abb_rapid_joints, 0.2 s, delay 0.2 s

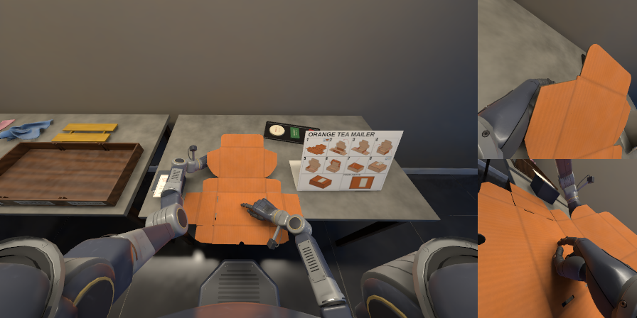R joints -16 -18 10 93 56 -42 -72, 367 -73 787, 20 22 -96, 65 70 29, 0, tips 33 78 94, 30 115 119, 5 40 64, -9 37 59, -22 37 54. L joints 1 38 20 30 58 -60 -10, 622 75 847, -7 -94 -34, -95 -4 31, 0, tips 32 -78 94, 29 -110 121, 5 -40 64, -10 -38 59, -22 -38 54. Torso joints 671. Base. Head 0 52. Camera 107 -1 1526, 62 0 -78, 0 -100 0
T_ROB_R: MoveAbsJ [-16.0,-18.4,9.9,92.6,56.4,-42.3,-72.0], vmax, fine, tool0;
T_ROB_R: g_MoveTo 0.0;
T_ROB_R: Set_thumb [33.1,77.9,94.2];
T_ROB_R: Set_index [29.7,115.2,119.0];
T_ROB_R: Set_middle [5.3,40.5,64.0];
T_ROB_R: Set_ring [-9.5,37.2,59.1];
T_ROB_R: Set_little [-21.7,37.3,54.4];
T_ROB_L: MoveAbsJ [1.4,37.7,19.7,29.6,58.3,-59.6,-10.0], vmax, fine, tool0;
T_ROB_L: g_MoveTo 0.0;
T_ROB_L: Set_thumb [32.3,-78.1,93.6];
T_ROB_L: Set_index [28.6,-109.6,121.3];
T_ROB_L: Set_middle [5.4,-40.1,64.2];
T_ROB_L: Set_ring [-9.8,-37.5,58.9];
T_ROB_L: Set_little [-22.2,-37.8,54.2];
Set_torso [670.7];
Set_base [0.0,0.0,0.0];
Set_head [0.0,51.5];

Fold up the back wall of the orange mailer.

T_ROB_R: MoveAbsJ [-16.1,-18.0,9.2,92.1,53.1,-42.0,-69.6], vmax, fine, tool0;
T_ROB_R: Set_thumb [33.3,78.1,94.5];
T_ROB_R: Set_index [27.8,107.4,121.9];
T_ROB_R: Set_middle [5.3,39.6,63.8];
T_ROB_R: Set_ring [-9.5,37.3,59.0];
T_ROB_R: Set_little [-21.4,37.4,54.4];
T_ROB_L: MoveAbsJ [1.2,33.6,19.9,37.2,59.7,-63.0,-13.3], vmax, fine, tool0;
T_ROB_L: Set_thumb [32.9,-78.2,94.8];
T_ROB_L: Set_middle [5.3,-40.7,63.7];
T_ROB_L: Set_ring [-9.6,-37.8,58.2];
T_ROB_L: Set_little [-21.9,-37.8,55.0];
Set_base [0.0,0.1,0.0];
